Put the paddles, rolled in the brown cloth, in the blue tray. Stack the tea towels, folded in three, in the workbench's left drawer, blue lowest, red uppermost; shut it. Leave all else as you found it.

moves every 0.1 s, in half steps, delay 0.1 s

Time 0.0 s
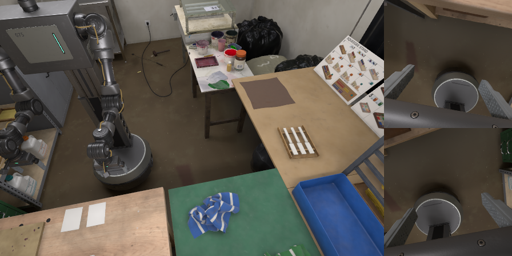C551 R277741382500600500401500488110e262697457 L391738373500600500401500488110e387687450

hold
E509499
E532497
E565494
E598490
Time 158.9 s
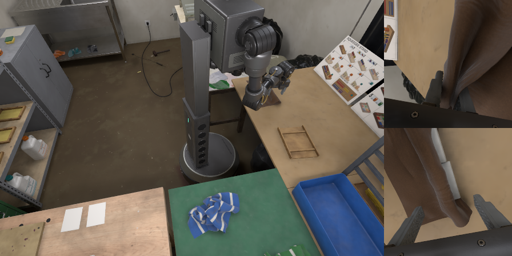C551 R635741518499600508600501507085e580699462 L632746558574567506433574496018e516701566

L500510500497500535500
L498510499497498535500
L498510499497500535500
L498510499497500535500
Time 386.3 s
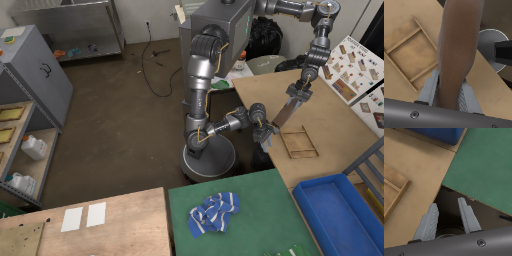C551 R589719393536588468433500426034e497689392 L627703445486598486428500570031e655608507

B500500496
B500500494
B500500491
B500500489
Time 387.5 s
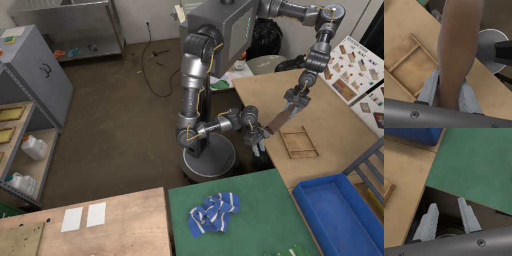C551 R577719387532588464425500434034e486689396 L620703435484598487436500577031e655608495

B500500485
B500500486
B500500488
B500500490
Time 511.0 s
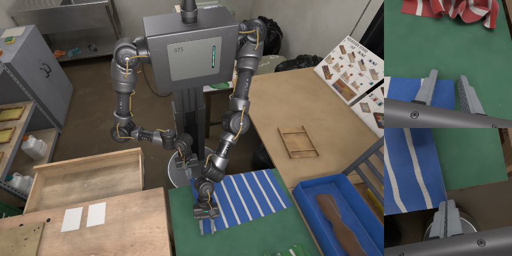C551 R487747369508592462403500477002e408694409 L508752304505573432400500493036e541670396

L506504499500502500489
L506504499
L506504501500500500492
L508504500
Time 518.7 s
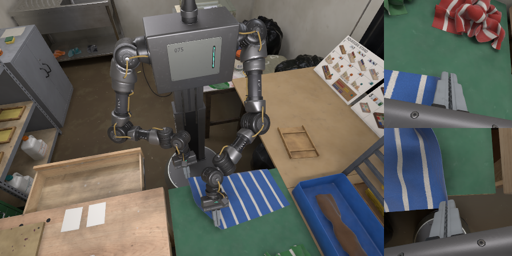C551 R485738366509591460407494464002e405693408 L519737310509573433403491477002e565677401

R489460485494482509500 L535460516498476510500
R491458486494482507500 L535460516497478512500
R494456482490482508500 L533458518495480513500
R497454475486482509500 L529456519493482513500
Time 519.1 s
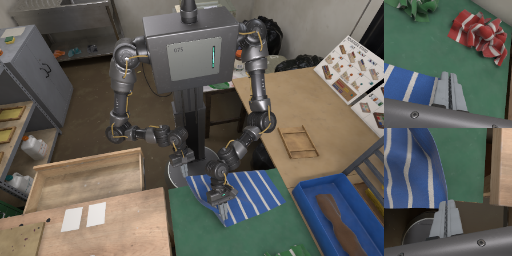C551 R483729363510590457413487453002e404692407 L527728313514573433410482461002e573678404

R497456469486482509500 L527456516493484513500
R497456469486482509500 L527456516493486515500
R496454470485482511500 L525454516493484515500
R498454471485482511500 L525456516493484515500
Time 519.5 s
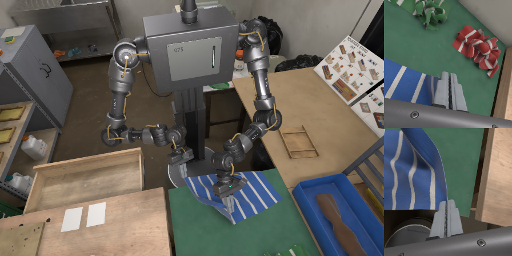C551 R482719356510585448422475443002e402688398 L533718317514571431417470452002e581679408

R498456471484482509500 L527456516493484513500
R498454471484482509500 L527454516493484513500
R498454471486482509500 L527454516491484514500
R496454470486482509500 L527456516491484514500
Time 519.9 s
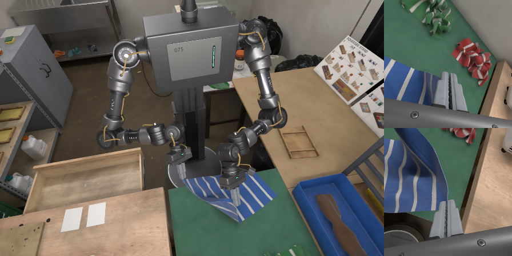C551 R482707349512579440434461436002e401684391 L539707322516568429429457444002e590678410

R498454471484482509500 L527456516493486513500
R500452471484482509500 L527454516493486513500
R504452472485486511500 L522452513491488512500
R508448471485488511500 L518448510489490512500
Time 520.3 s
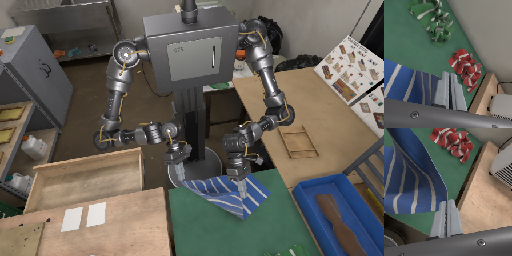C551 R482697343515572433445449434002e400680386 L545697325516565426439447440002e597675410

R513446468483488511500 L518448510490490510500
R515446471483490511500 L518448510490490510500
R512446472483490511500 L516446510490490510500
R513446470485488511500 L516446510488490510500e536460485
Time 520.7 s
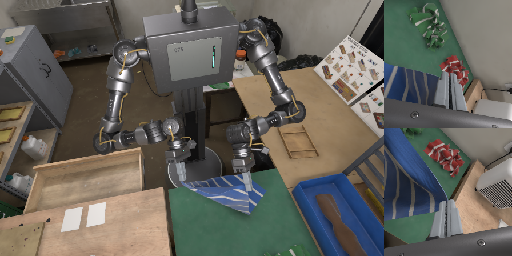C551 R485685337515565425455437436002e404677379 L549685327517560422449438441002e605666406

R512448472485490511500e515480469 L516446510488492510500e533462489
R514446472483490511500 L516446512490492510500e531460489
R515446471483488511500 L518448512489492512500e527456490
R515448471486488509500 L516448510490492510500
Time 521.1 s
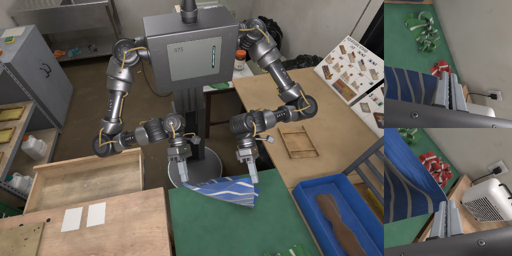C551 R487675331516558420465428440002e406673373 L552675329517555419456430443002e610659404

R512446472483490511500 L518446510490490510500
R510446474483490511500 L514446511488490510500
R506448481484492509500 L510450508488494508500
R505452489484494507500 L503452507487496505500
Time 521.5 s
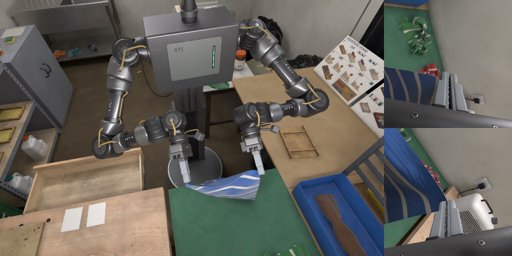C551 R490662325519548415476418448000e409667367 L555662332519548415466422448002e617648401

R502454492484496507500 L498454508485496505500
R499458494487496505500 L499456506487498505500
R498474498 L499476504493498503500
R500492500498500502500
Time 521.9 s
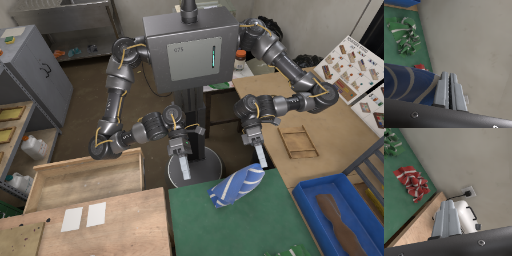C551 R490654323520541411481413455000e410663363 L555654333520541411469416455002e620639399

hold
L498500500
R500500500
L500500500
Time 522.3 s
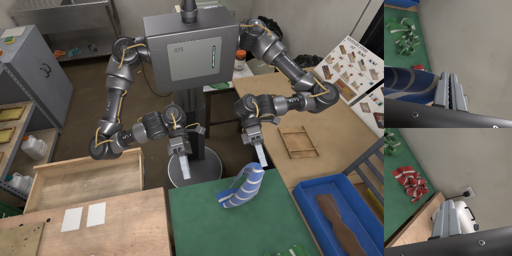C551 R491654323519541411481412456000e410663363 L555654333520541411469416454002e619639398

hold
hold
hold
hold
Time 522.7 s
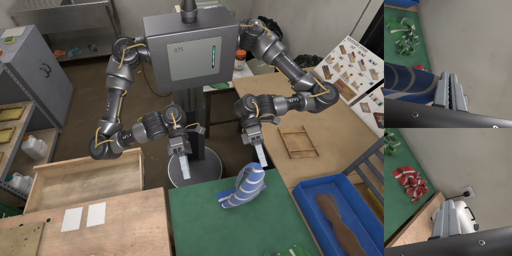C551 R491654323519541411481412456000e410663363 L555654333520541411469416454002e619639398

hold
hold
hold
hold
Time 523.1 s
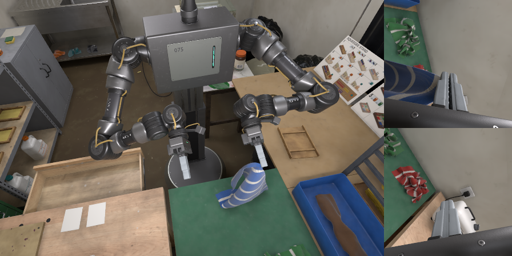C551 R490654323519541411481412456000e410663363 L555654333520541411469416454002e619639398

hold
hold
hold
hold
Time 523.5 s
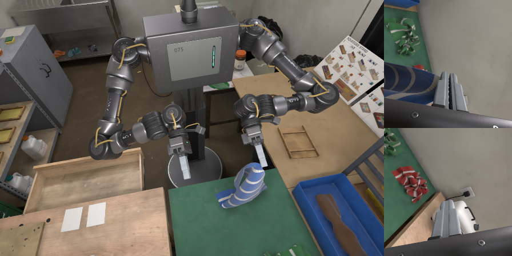C551 R491654323519541411481412456000e410663363 L555654333520541411469416454002e619639398

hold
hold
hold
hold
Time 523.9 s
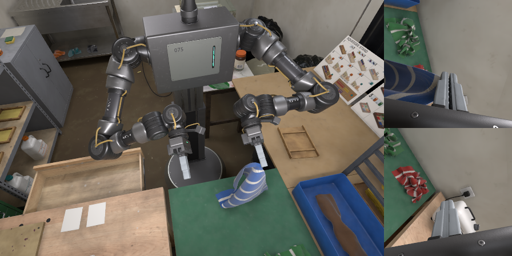C551 R490654323519541411481412456000e410663363 L555654333520541411469416454002e619639398

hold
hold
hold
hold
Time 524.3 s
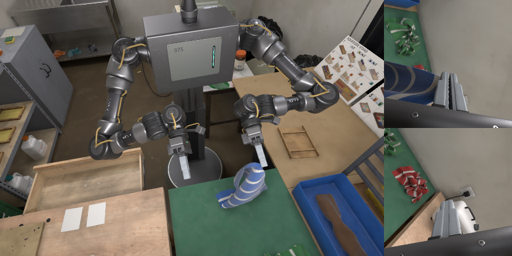C551 R490654323519541411481412456000e410663363 L555654333520541411469416454002e619639398

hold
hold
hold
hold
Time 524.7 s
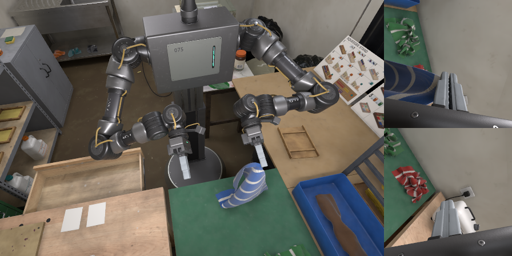C551 R490654323519541411481412456000e410663363 L555654333520541411469416454002e619639398

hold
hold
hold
R503516505504496491510
R507534508510492482509
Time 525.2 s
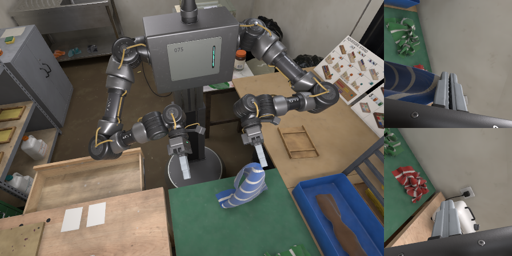C551 R491655324521542412479414454000e409663364 L555654333520541411469416454002e619639398

R507540508511490480500
R505538507511490480513
R506540510511490480500
R508542510511490478509
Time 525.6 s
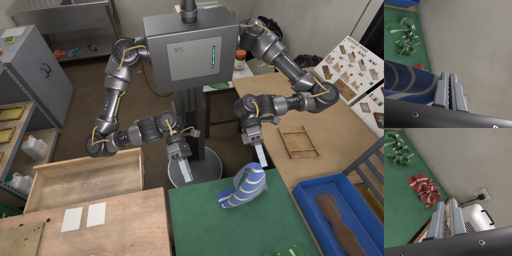C551 R492663325532544416471421447009e403666368 L555654333520541411469416454002e619639398

R508540510511488478500
R506540510511488480505e466524544
R506540510511490480500e470524541
R506538510511492480504e469508528
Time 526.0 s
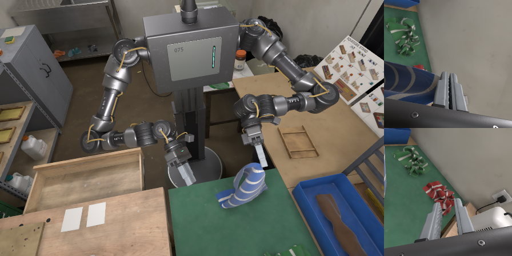C551 R494672327546545424464431437022e395669375 L555654333520541411469416454002e619639398

R507534508511490478500e470502526
R507538508511490478504e469504528
R506538510511490480500e474504525
R506538510511490480500
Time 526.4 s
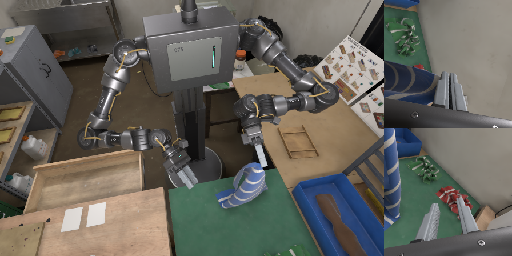C551 R495680329558543431458443430030e389671381 L555654333520541411469416454002e619639398

R512540509514488483500
R516540510515488487503
R519540508517488487500
R519540508519488488500
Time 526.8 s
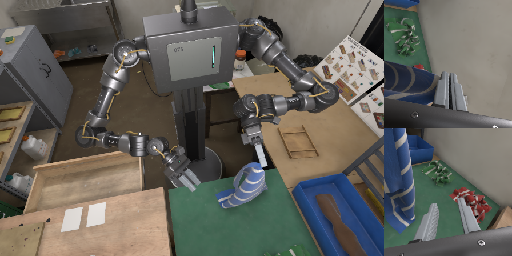C551 R498689331568542440458456421033e386671384 L555654333520541411469416454002e619639398

R519538508517488489500
R518538510517488489503
R518540510517486487500
R518538510517486487500
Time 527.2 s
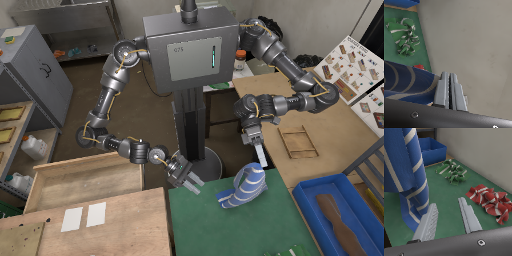C551 R502697333577542453462471412036e386671383 L555654333520541411469416454002e619639398

R518538510517488487500
R518538510517488489500
R518538510517488489500
R519536508517488487504
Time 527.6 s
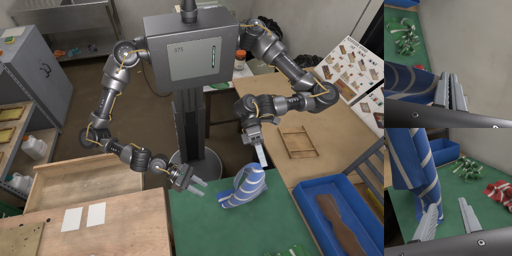C551 R507707335586540467470487406036e390673383 L555654333520541411469416454002e619639398

R519538508519488488500
R516536510517488489500
R509522506510494494500
hold
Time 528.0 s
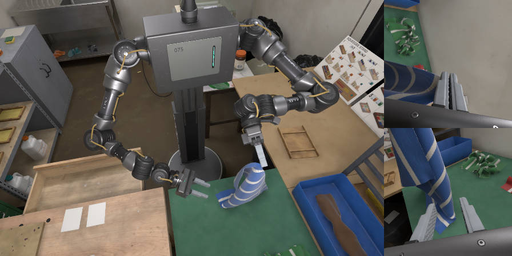C551 R510714336590536478476500403040e393675383 L555654333520541411469416454002e619639398

R500500500500500500500
hold
hold
hold
R494504507503510507500 L508506483502500498500
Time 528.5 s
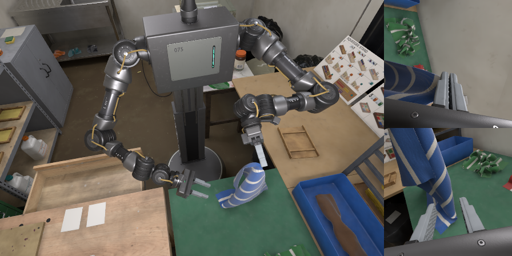C551 R510714337591536478476500403040e394675383 L555654333520541411469416454002e619639398

R486510515507520514500 L513514468505502497500
R483512521509524514500 L513518462505502497500
R483510523509524514500 L515516460503502497500
R481510522509524516500e493506515 L515516460503502497500
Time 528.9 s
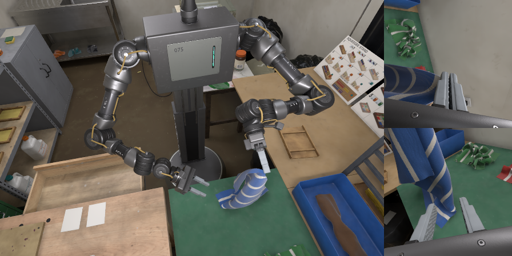C551 R507716340583545468463502407040e391677388 L558657326520544412467419452002e617648401

R481510520509524516500 L515520460503504497500
R483512521509524516500 L515532462506506493500
R483512521509524516500 L514544466508506490500
R483512523509524514500 L513550470509508488500
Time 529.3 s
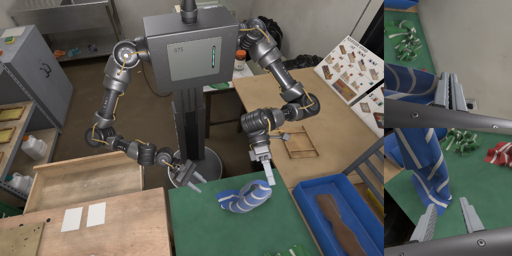C551 R503718344570557457446503416040e391679391 L561664318519547414462423449002e608664407

R483512523509524514500 L515550471509508488500
R483510523509524516500 L515552471509508488500
R485512521509522516500 L513552468511508488500
R501514515511522513500 L513554470511508488500
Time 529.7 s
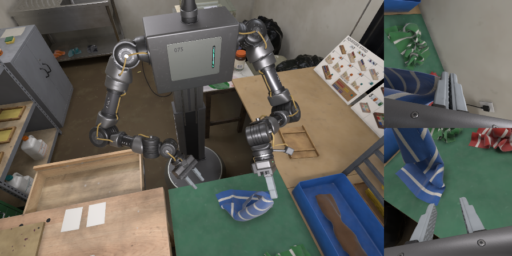C551 R500720349556567451433502425040e393682394 L564673312518551416453429447002e600674412

R516516510516522510500 L513552470511508488500
R525516506516522510500 L513552470511510488500
R525516506516522510500 L512552472510510490500
R525516508516522510500 L508550483513514487500
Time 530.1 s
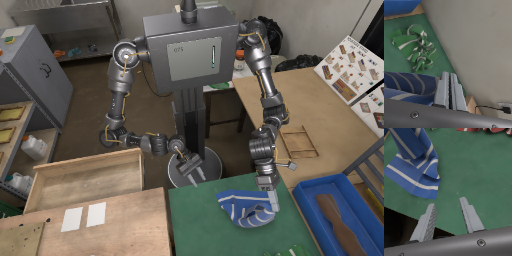C551 R502724351542576450422503438040e404687395 L566685305518557420444439444002e592680413

R523516509516522510500 L505544497515518481500
R525516510518522510500 L503544503517522479500
R525516510518522510500 L505544503518522482500
R525516510516524510500 L504546501518522482500
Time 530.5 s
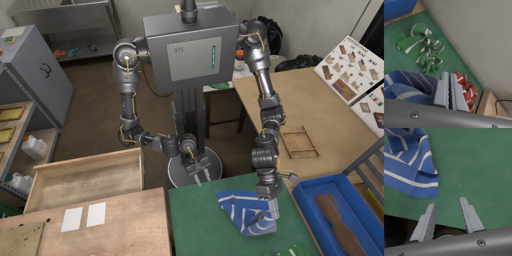C551 R507727353529584455413504452040e422695404 L568695303516563424430453447002e589681414

R523516507516524510500 L504546499516520481500
R523514507517522508500 L502546498517520479500
R525514510517522508500 L504544501519522480500e503490486
R525514510516522510500 L505542503519522480500
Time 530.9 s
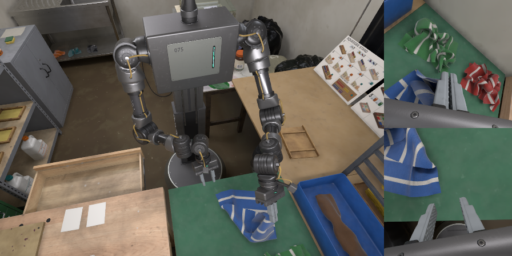C551 R512731355516591463405503468040e437697408 L569706303514570430416471454002e588681413

R525514510514520509500 L505540503516520481500
R515508507509512506500 L502528502510514490500
R503502503504504501500 L500508500505504497500
hold
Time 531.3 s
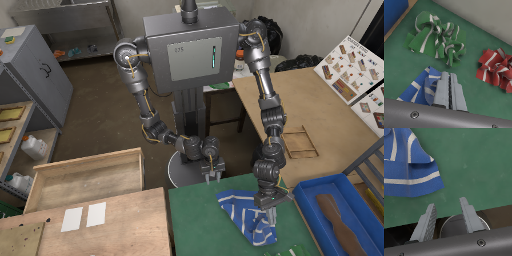C551 R517734356505595471402500481040e447696407 L570714304514576437408487464002e589679410

hold
hold
hold
L504500499
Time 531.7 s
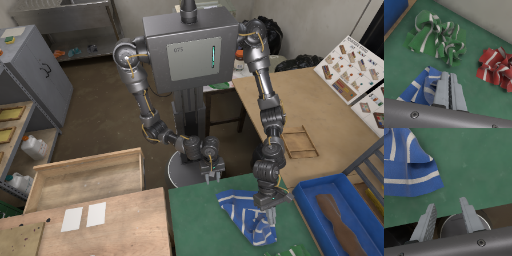C551 R517734357506596471402501482040e448696408 L569714304514577437408487463002e588679410

hold
hold
hold
hold
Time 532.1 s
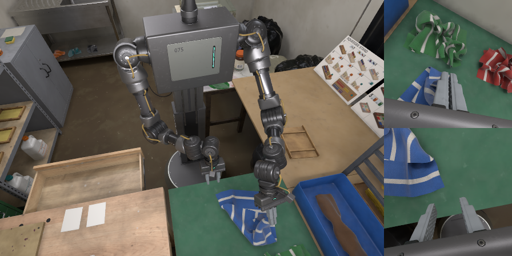C551 R517734356506596471402501482040e448696408 L570714304514577437408487463002e588679410

L500522508505508497500
L499546514508516492500
L498554516510518490500
L498552516510518492500
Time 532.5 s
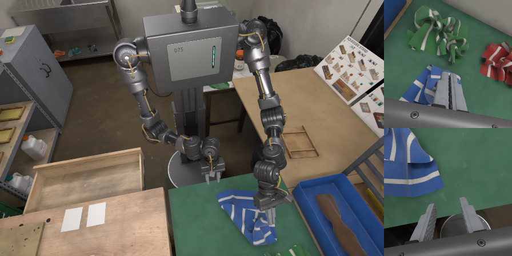C551 R517734356506596471402501482040e448696408 L570720305513579439405492470002e589680411

L497552516512518492500
L497552514510516492513
L498530508505510495500
L501508504
